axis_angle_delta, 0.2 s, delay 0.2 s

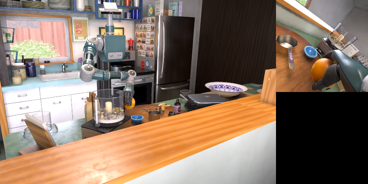R 506 -65 117, 20 -13 -97, 78 -59 24, 78, tips 15 -3 125, 21 87 126, 4 92 126, -12 91 122, -28 86 109. Base. Camera 1763 -794 612, -81 51 -27, 53 85 1

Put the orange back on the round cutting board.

position: -0.3 0.4 -4.6; rotation: -0.46 0.84 -0.29 0.6; gripper: 6.3; thumb: -0.1 2.1 0.2; index: -0.1 -1.3 0.0; middle: 0.1 -1.1 -0.1; ring: 0.1 -0.5 0.0; little: 0.0 0.0 0.0
base: 0.0 0.0 0.0
